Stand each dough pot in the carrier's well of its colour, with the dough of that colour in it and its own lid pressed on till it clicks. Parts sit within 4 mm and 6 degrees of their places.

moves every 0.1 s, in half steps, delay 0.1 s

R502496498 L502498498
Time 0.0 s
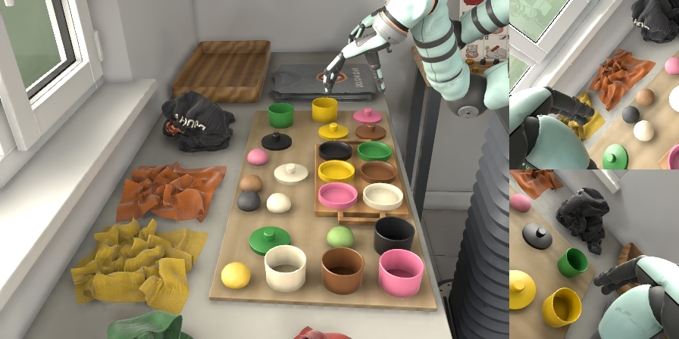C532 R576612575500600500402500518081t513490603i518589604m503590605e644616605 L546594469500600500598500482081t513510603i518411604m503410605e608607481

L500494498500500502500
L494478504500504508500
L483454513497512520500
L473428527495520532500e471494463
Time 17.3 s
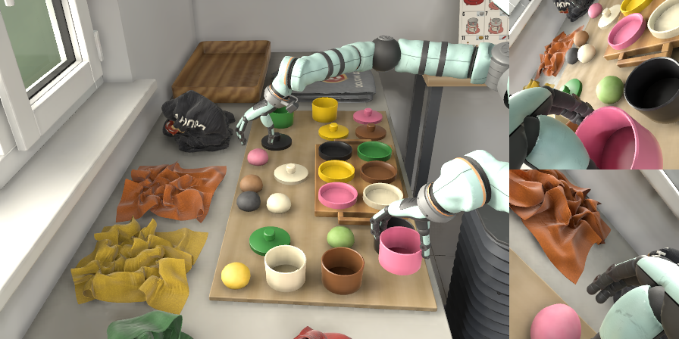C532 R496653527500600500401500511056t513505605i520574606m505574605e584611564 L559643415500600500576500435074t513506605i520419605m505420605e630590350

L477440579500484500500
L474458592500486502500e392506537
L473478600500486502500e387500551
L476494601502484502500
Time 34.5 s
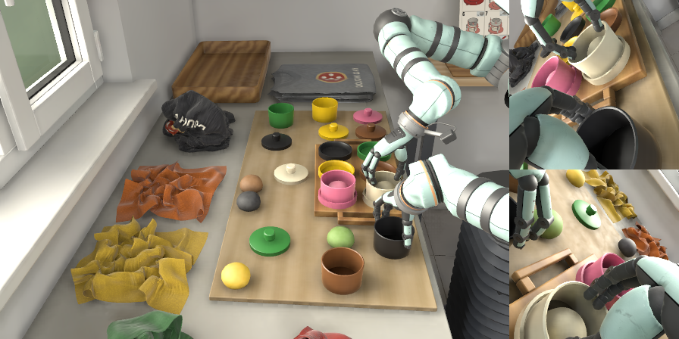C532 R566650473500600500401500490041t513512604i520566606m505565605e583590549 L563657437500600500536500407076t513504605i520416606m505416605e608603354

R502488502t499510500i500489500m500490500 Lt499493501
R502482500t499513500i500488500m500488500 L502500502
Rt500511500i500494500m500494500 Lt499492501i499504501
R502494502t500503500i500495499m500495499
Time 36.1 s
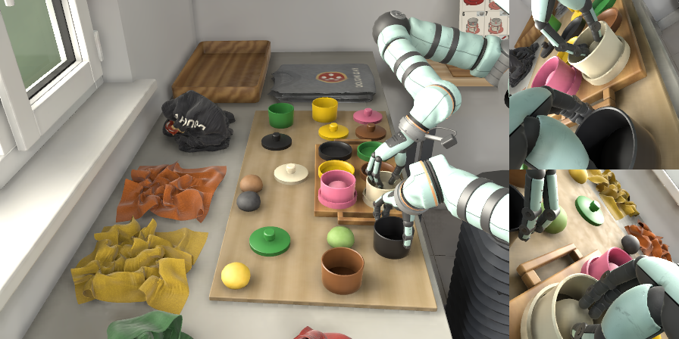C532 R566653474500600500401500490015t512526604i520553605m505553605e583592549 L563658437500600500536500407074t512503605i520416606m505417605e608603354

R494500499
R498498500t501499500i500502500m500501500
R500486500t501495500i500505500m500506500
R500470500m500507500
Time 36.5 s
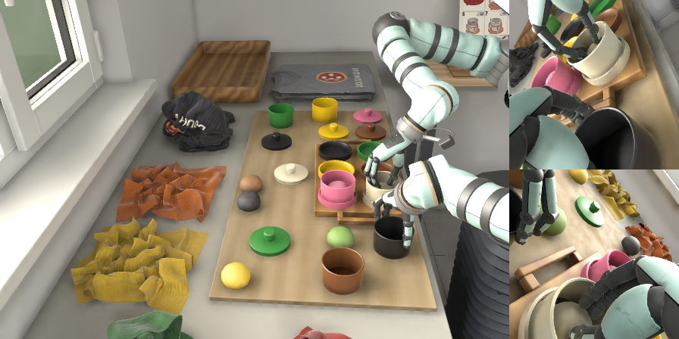C532 R565653473500600500401500490017t512524605i520554605m505553605e583592548 L563658437500600500536500407073t512503605i520418606m505418605e608603354

R500472502t500497500m500505500
Rm500501500
hold
hold
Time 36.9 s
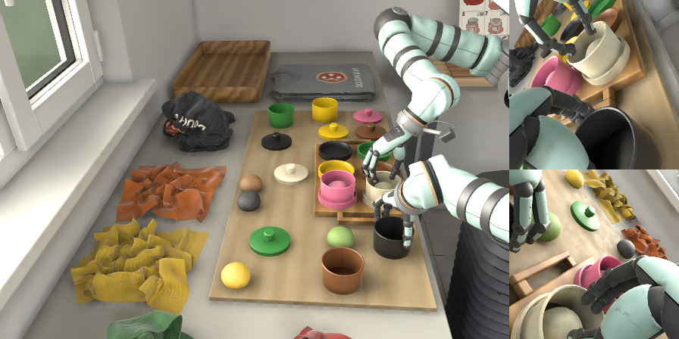C532 R565649473500600500401500490026t513520605i520558605m505559605e583589549 L563658437500600500536500407073t512503605i520418606m505418605e608603354

R506502501t500505500i500496500m500496500
R508508503m500495500
R508510503t500503500i500501500m500499500
R508510503t500506498i500498499m500497499
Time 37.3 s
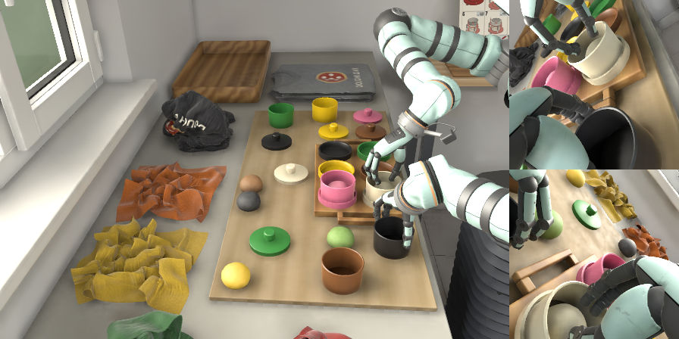C532 R566651473500600500401500490018t513524605i520555605m505555605e583590549 L563658437500600500536500407073t512503605i520418606m505418605e608603354

R506510503t500501500i500498500m500498500
R504508502t500503499i500498500m500498499
R496504500t501505499i500497500m500497499
R492502499t501509498i499497499m500496499
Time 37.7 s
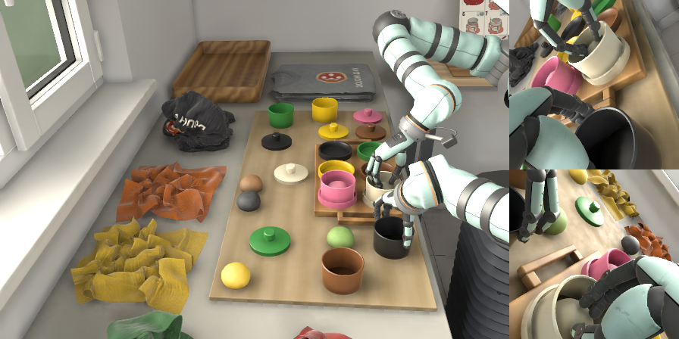C532 R567653473500600500401500490014t513526604i520554605m505553604e583591548 L563658437500600500536500407073t512503605i520418606m505418605e608603354

R494500499t500505499i500498500m500498500
R498496500t500504499
R500482502t500499500i500502500m500502500
R500470502t500493501i500504500m500505501
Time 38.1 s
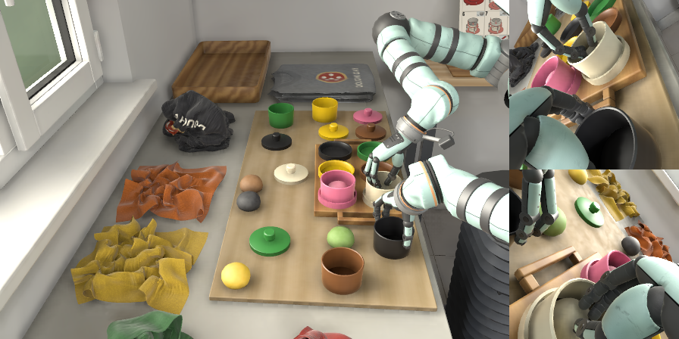C532 R565653473500600500401500490008t513531603i520552605m505551604e583592548 L563658437500600500536500407073t512503605i520418606m505418605e608603354

R502476502t500490501i500506500m500507501
Ri500505501
hold
hold
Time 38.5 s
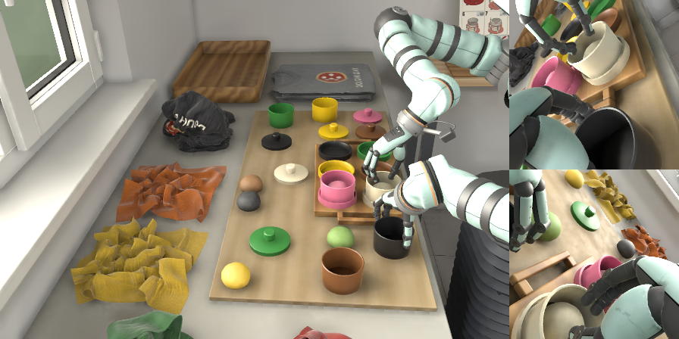C532 R565649473500600500401500490022t513522604i520557605m505557605e584589549 L563658437500600500536500407073t512503605i520418606m505418605e608603354

R499476506t500497500i500502500m500502500 L502474504t501492501i499505501m500503501
R494456519t500492501i500507500m500507500 L501448508
R481454548t500487501i500513500m500513500e514496555 L497426529
R469464578t500483500i500517500m500517500e520512582 L494418553
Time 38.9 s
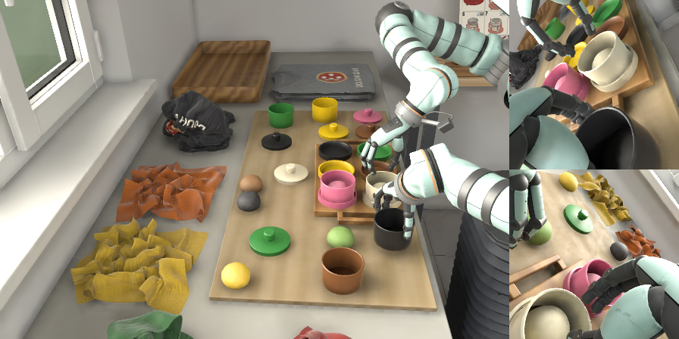C532 R564643476500600500401500490031t513517605i520561606m505562605e585587551 L562651438500600500536500407073t512503605i520417606m505418606e608601354

R459474595t500481500i500518500m500518500 L489428578e426496543
R457482598t500481499i500518499m500518500 L485444592e416496560
R459488595t500485499i500514499m500515500 L483458599
R459490595t500491498 L484470603
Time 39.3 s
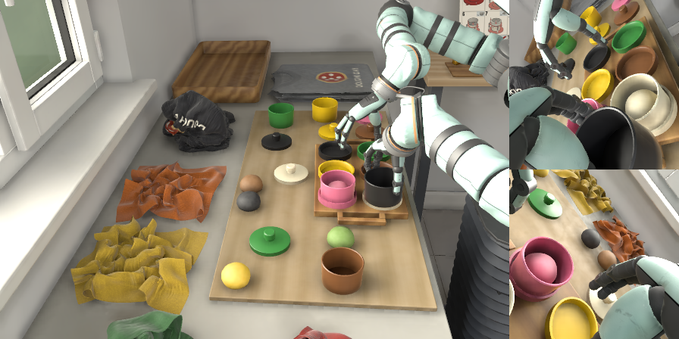C532 R554639496500600499401500490075t513496605i520584606m505583606e591589571 L559636456500600499536499407073t512503605i520417606m505418606e594600363

R459490595i500503499 L484482605
R459494597 L484490607
R459496597 L484496607
R459496595 L482500605
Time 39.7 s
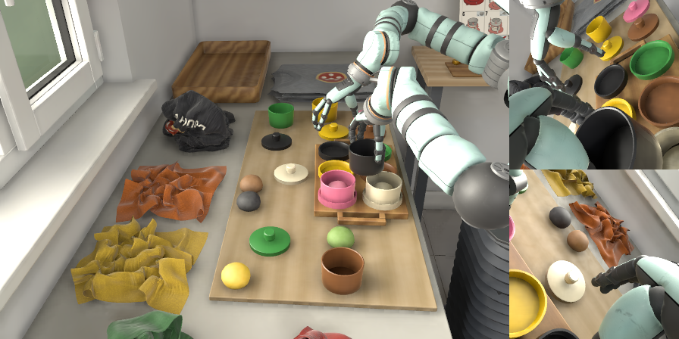C532 R544638518500600499401500490081t513490603i520587605m505590606e601594586 L555633479501600499536499407073t512503605i520417606m505418606e577599383

R458496593 L482506605
R458500593 L484512605
R459502595 L484516603
R458502593 L481522601
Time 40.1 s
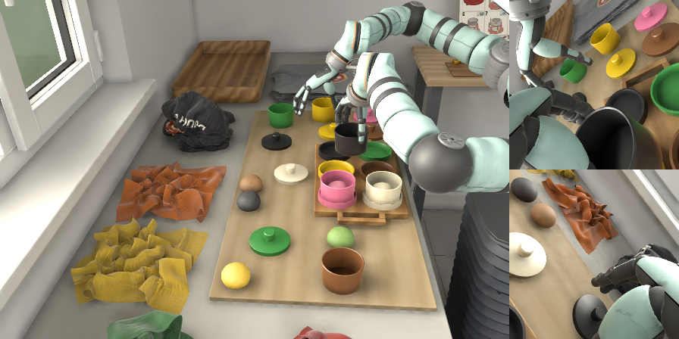C532 R535638539500600499401500490081t513490603i520587605m505590606e609598595 L551635503501600499535498407073t512503605i520417606m505418606e568600406

R458504593 L483532597
R458506593 L484538586
R458508591 L489540558
R458510589 L495538529
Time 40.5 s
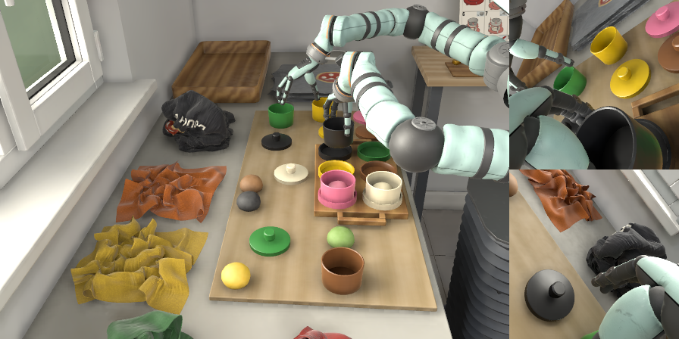C532 R525640561500600499401500490081t513489603i520587605m505590606e613602599 L547643524501600499536498407073t512503605i520417606m505418606e566604428

R460516585 L499522508
R463524579 L500506498502500502500
R476528555
R487530530
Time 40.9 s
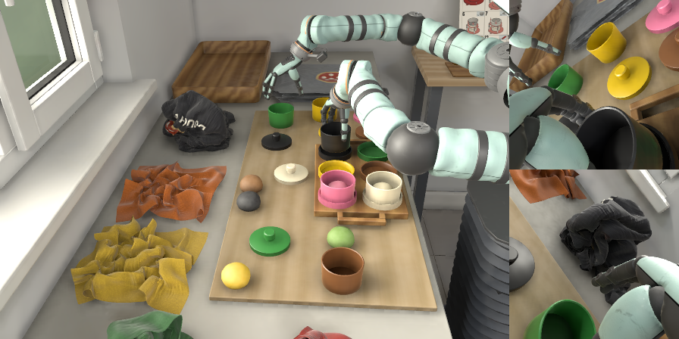C532 R516645580500600499401500490081t513489603i520587605m505590606e611606599 L546648526500600500536500407073t512503605i520417606m505418606e566608431

R495518511
hold
hold
hold
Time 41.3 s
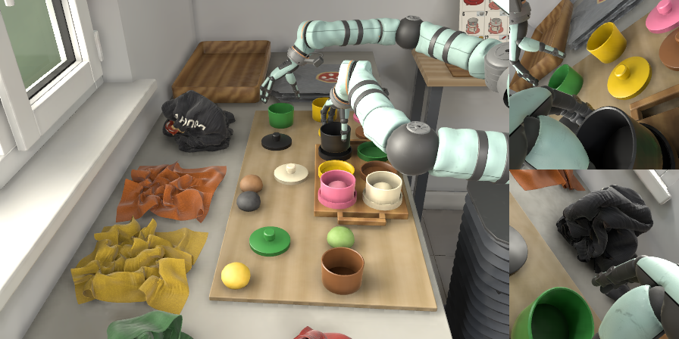C532 R515649583500600499401500490081t513489603i520587605m505590606e611609598 L546648526500600500536500407073t512503605i520417606m505418606e566608431

hold
R502496496
R501496494 L501496494
hold
hold
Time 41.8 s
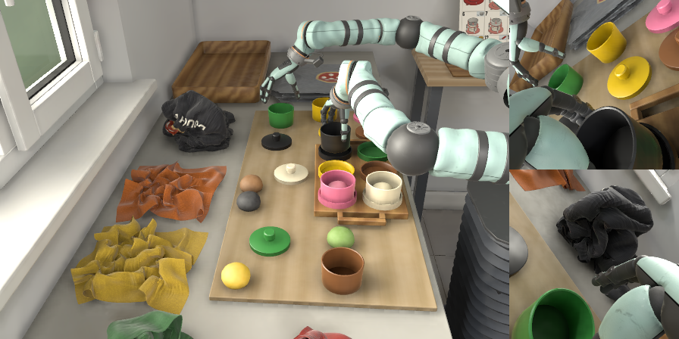C532 R514649582500600499401500490081t513489603i520588605m505590606e610609598 L546648526500600500536500407073t512503605i520417606m505418606e566608431

hold
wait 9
Lt500493501i499506501m501503500
hold
hold
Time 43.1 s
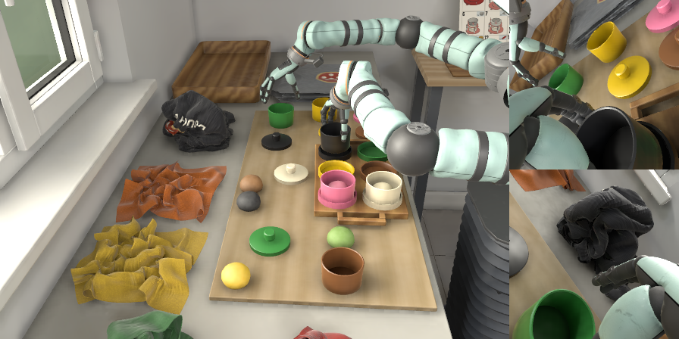C532 R514649582500600499401500490081t513489603i520588605m505590606e610609598 L546647525500600500536500407073t512503605i520418606m506418606e566608431

hold
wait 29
R502514498 L502508498
R502530498t500508502i500497501m500497500 L502518500t500494501i500505501m499502500
R502536498t500510502i500491501m500492500 L502522500t500498500i500502500m500501500
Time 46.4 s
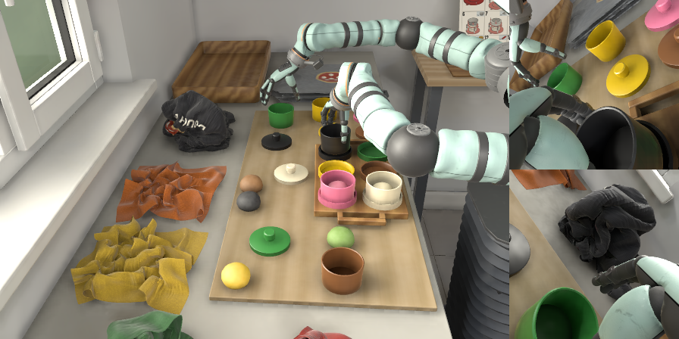C532 R514651582500600499401500490081t513490603i520588605m505590606e610610598 L546649525500600500536500407073t512503605i520418606m506418606e566608431

R502532498t500509501i500489500m500488499 L502520498t500501500i500499500m500499500
R504520498t500506500 L504512498t500501500i500498500m501498500
R504508498502500500500t500504501i500504499m500502500 L504504498t500502500m500497500
Rt500509502i500504500m500503501 L502500498t500502500i500499500m500497500
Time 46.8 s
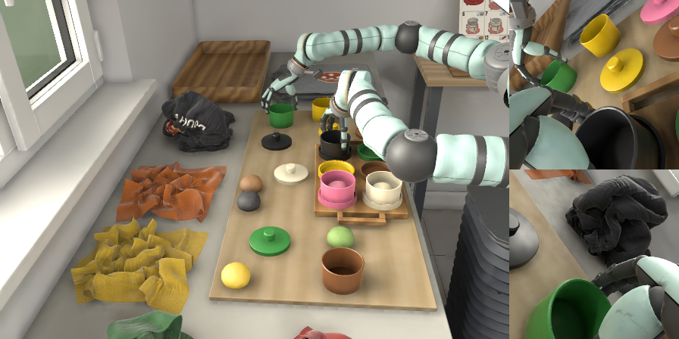C532 R514657582500600500401500490072t513496604i520581605m505581605e610613598 L546653526500600500536500407077t512505604i520416605m506417606e566611431

Rt500511502i500500501m500500501 Lt500503499i500497499m500497500
Rt500509501i499495501 Lt500502500
R502494498i499493502m500494501 L502494498
R504474496500496500500m500494500 L502476498500498500500m500499500
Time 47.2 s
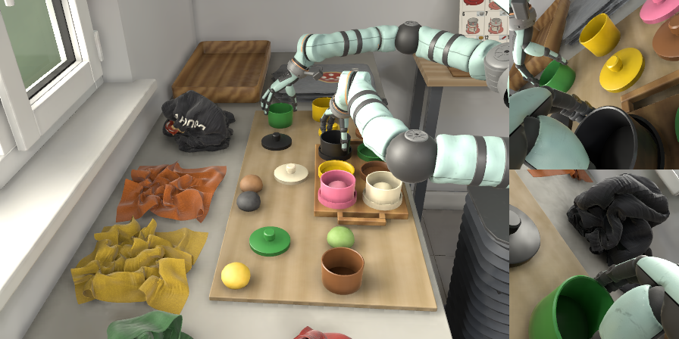C532 R514658582500600500401500490073t513499605i520585605m505584605e610613598 L546653526500600500536500407081t512508604i520413605m506414606e566612431

R509450493500492500500m500495500 L497456494500494500500t501495501i500505501m500501500
R524430477500484500500t500509501e508470503 L479450476500484502500t501489501i500511501m500507500e501464488
R540422459500478500500m500497500 L461456460500474500500t501487500i500513500m500510499
R552428446500476500500 L448466450500468500500t500491500i500505500m500510499
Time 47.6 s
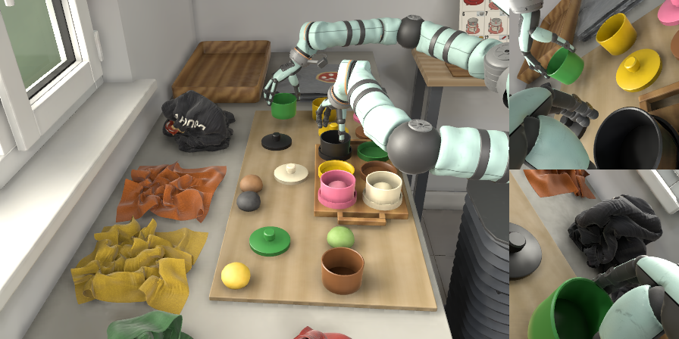C532 R518647579500600500402500481073t513497605i520584606m505582606e612609599 L543645523500600500544500410071t513502605i520420606m506417606e566606429

R561440437500474500500 L439478445500466500500t500497500i500504500m500504500
R566452430500472500500 L437486443500466500500t500498500
R570458427498474500500 L437490443500466502500t500499500m500503500
R572468427500474498500 L437494441500466502500
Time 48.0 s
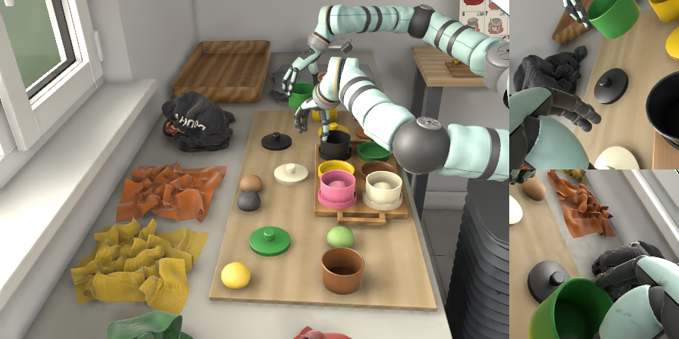C532 R531635565499600501408499462073t512497605i520584606m505582606e619603602 L529641511500600500565500424059t513495605i520426606m506423606e566602423

R572474425500472498500 L437496443500466500500
R573482421498472498500 L437500443500466500500
R574488423498474498500 L437502443500468502500
R576494423500474498500 L437506443500468502500
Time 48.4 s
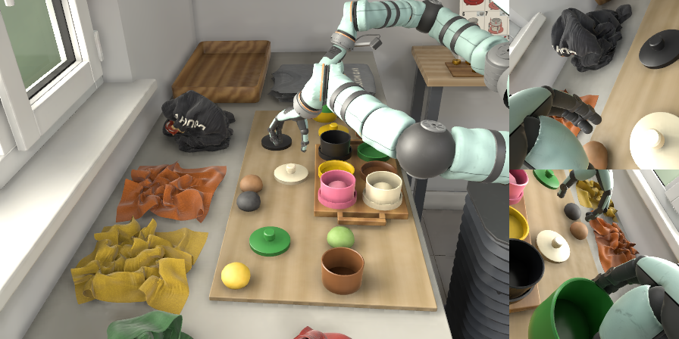C532 R547631549499600500417500444073t512497605i520584606m505582606e624599604 L514642498500600500583500444056t513495605i520426606m506426605e566601418

R575502421500474498500 L439508443500466500500
R574512423498472498500 L439512445498466500500
R570524427498472498500 L439516445498466502500
R561542435500474498500e486510498 L444522448500468502500
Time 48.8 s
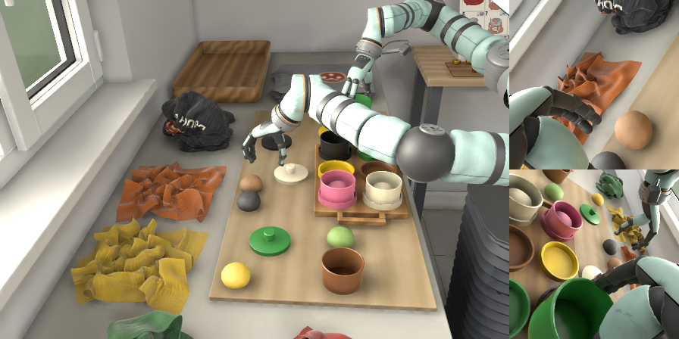C532 R563633532500600500430500428073t512497605i520584606m505582606e626599605 L500645486501600500594499467056t513495605i520426606m506426605e566602418

R550554446500476498500 L451528455500470502500
R532554466498482500500t502510501 L468532469500476502500
R516544484498488500500 L486530483500486502500
R507522495 L497516494500494502500
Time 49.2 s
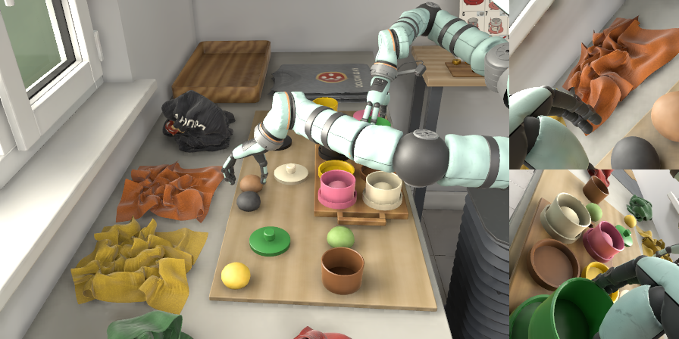C532 R571645523500600500442500419073t513497605i520584606m505582606e623602605 L490652478500600500599500487056t513495605i520426606m506426605e566606420

R504504498500498500500
hold
hold
hold
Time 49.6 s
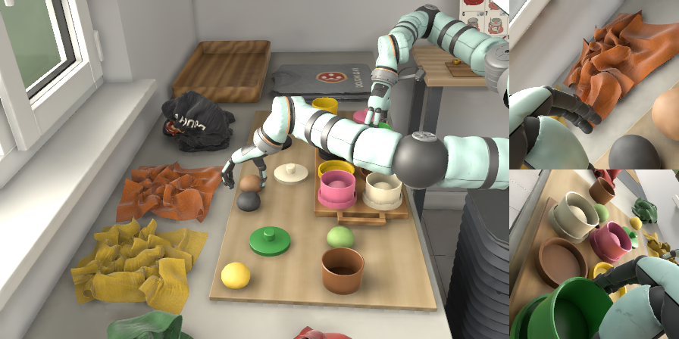C532 R572647523500600500444500417073t514498605i520584606m505582606e623603605 L490653477500600500599501488056t513495605i520426606m506426605e566607420

Rt499509501i499494501
R500498500
hold
hold
R502496500
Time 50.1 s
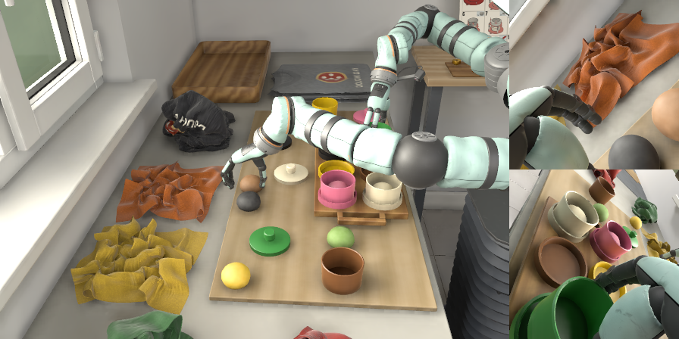C532 R572647523500600500444500417073t513498605i520583606m505582606e623604605 L490653478500600500599500488056t513495605i520426606m506426605e566607420

hold
hold
R504508498 L504514500
R504520496t500507501i500497501m501498500 L504532502
R504522496t500502500i500499500m500499500 L504536500e497516510
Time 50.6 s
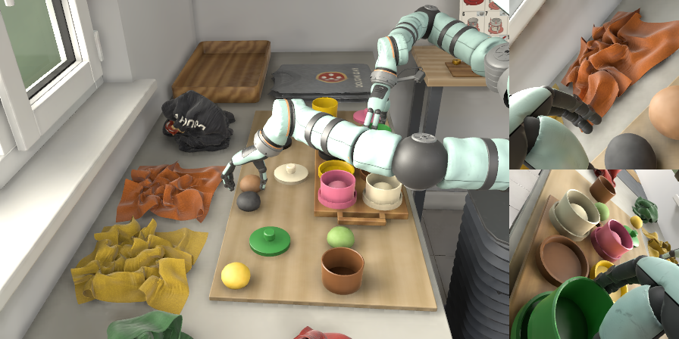C532 R572649523500600500444500417073t513498605i520583606m505582606e623604605 L490656478500600500599500488056t513495605i520426606m506426605e566608420

R504520498t500499500i500501500m500501500 L504532498t500498500i500502500m500503500
R504514500t500498500m500501500 L504518498500500500500t500492500i500508500m500508500
R502504498t500498500i500501500m500502500 L504506498t500489500i500511500m500512500
R502498498t500498500i500501499m500503500 Lt500489500i500511500
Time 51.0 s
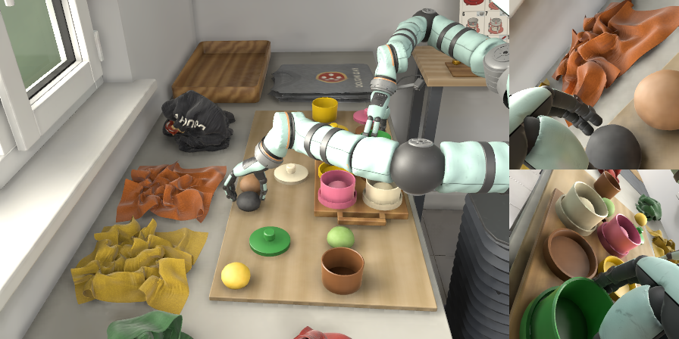C532 R572653523500600500444500417077t513495604i520585606m505584605e623606605 L490662478500600500599500488048t513492605i520430606m506431605e565610421

R502498498t500497500i500502499m500504500 Lt500499500i500498500m500499500
Lt500495499i499498499m499499499
R502494500
R502474500500502500500i500503499 L502498498t500492499i499504499m500504499
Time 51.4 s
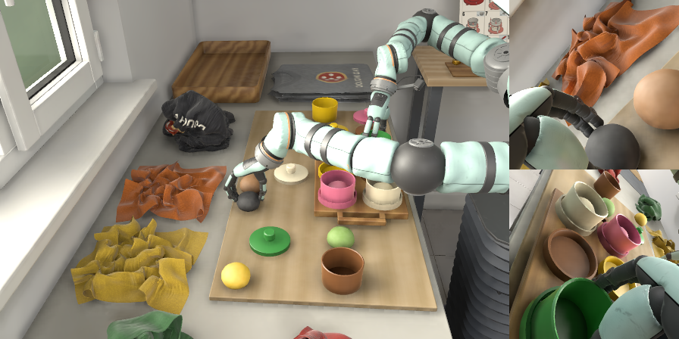C532 R572653523500600500444500417081t512492604i520585606m505587606e623606605 L490662478500600500599500488045t513490605i520431605m505432605e565611421

R499454508500506500500t500498500i500504499m500501500 Lt500494500m500505500
R488448538500518500500t500498499m500502500 Li500505500
R476450567500528500500 L504494498t500494500m500505500
R470460586500534500500 L504474500t500493499
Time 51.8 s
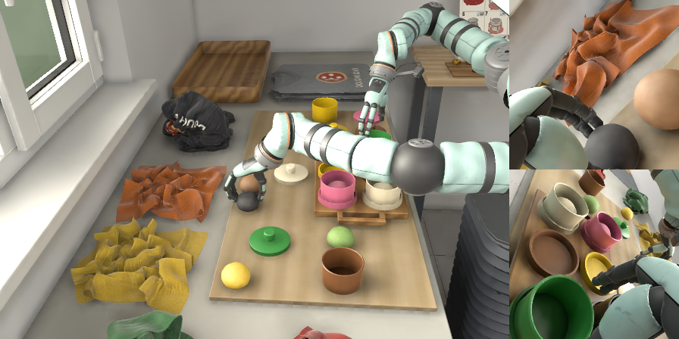C532 R570644529500600500436499423081t512490603i520588605m505589606e626602606 L490662478500600500599500488043t513489605i520433605m505433605e565611421

R468472592502536500500 L508448503
R467482596502534500500 L519426512t500492499
R467488596500534500500 L533412522
R467494596500536500500 L551416538
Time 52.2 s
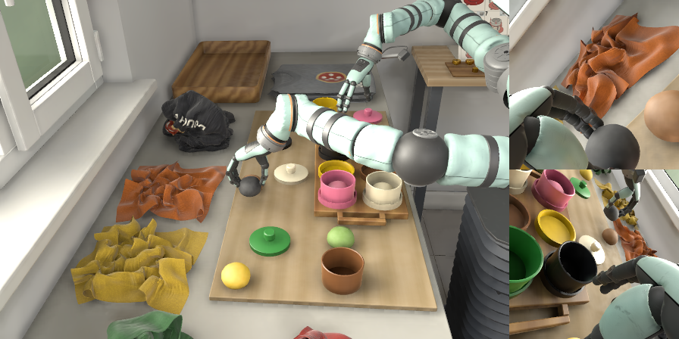C532 R562639550500600499418500443081t512490603i520589604m505589606e638597609 L492650480500600500599500488042t513488604i520433605m506434606e566606420

R465498599502536500500 L564430549
R465504597502534502500 L571446556i500504500m500505499
R467510596502534502500 L576458562e510462531
R468518592502534500500 L580468563
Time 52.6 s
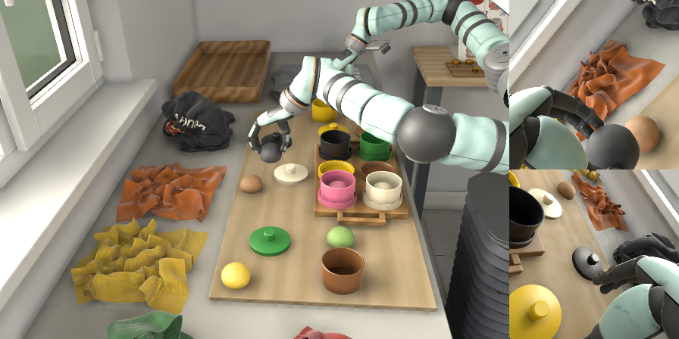C532 R554640572500600499406500467081t512490603i520589604m505589606e644596609 L506637492499600500599501488041t513488604i520434605m506434606e567596422

R471526582502534500500 L584478565
R480534555502526502500 L582486565
R489536527502516502500 L582492565
R497520508 L584500565
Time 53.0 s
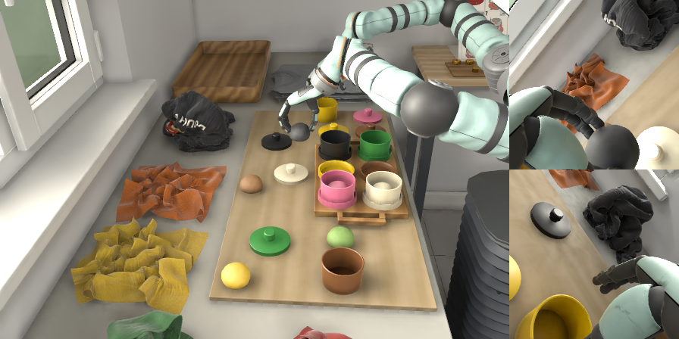C532 R549647588500600499401500488081t512490603i520589604m505589606e643598610 L524633507499600500599501488040t513488604i520434605m506435605e570589430

L582508565
R502496496 L580518561
L571528556
L549534537
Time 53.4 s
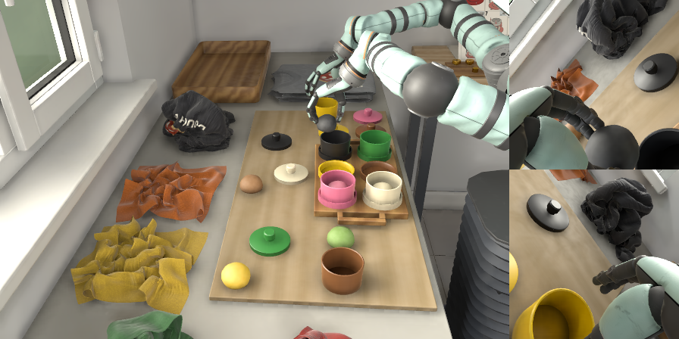C532 R548648589500600500401500490081t512490603i520589604m505589606e643599610 L542637521499600500599501488040t513488604i520435605m506435605e574586442

L526534517
L511520505
hold
hold
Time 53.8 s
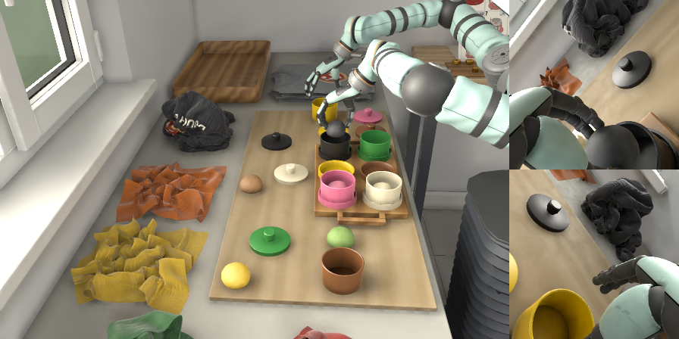C532 R548649588500600500401500489081t512490603i520589604m505589606e643599610 L547643526500600500599500488040t513487604i520435605m506435605e575588448

hold
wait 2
R502516498 L500510498
R502532498t500504502i500498501m500498500 L500524500
R502536498t500510502i500492501m500492500 L500528500
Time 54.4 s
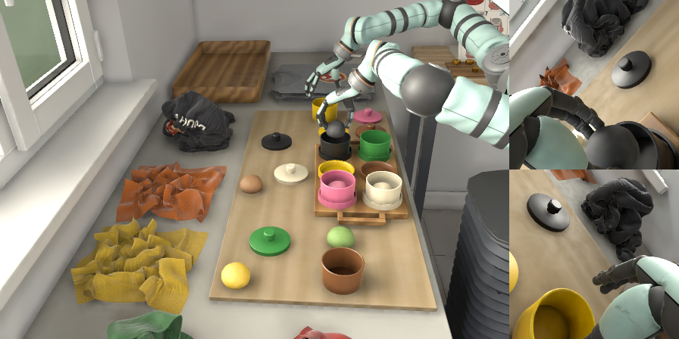C532 R548650589500600500401500489081t512490603i520589604m505589606e643599610 L547644526500600500599500488040t513487604i520435605m506435605e575589448

R502532498t500512501i500488501m500489500 L502526498t500494500i500502500
R502520498t500506501i500493501m500499500 L504516498t500498500i500501500m500501500
R502510498t501503502i500501500m500502500 L502506498t500501500i500499500m500499500
Rt501508503i500501500m500501500 Lt500501500m500498500
